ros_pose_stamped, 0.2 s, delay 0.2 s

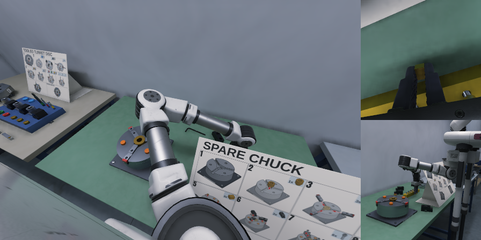R 598 -97 32, 0 0 -100, 10 99 0, 13. Base. Camera 247 29 614, 67 25 -70, 35 -94 0
pose: {position: {x: 0.5980, y: -0.0974, z: 0.0320}, orientation: {x: 0.052, y: 0.999, z: 0.000, w: 0.001}}
gripper: {position: 0.0127}
base: {forward: 0.0000, left: 0.0000, turn_left: 0.000}

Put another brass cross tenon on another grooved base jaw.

pose: {position: {x: 0.6002, y: -0.0607, z: 0.0948}, orientation: {x: -0.017, y: 1.000, z: 0.001, w: 0.002}}
gripper: {position: 0.0000}
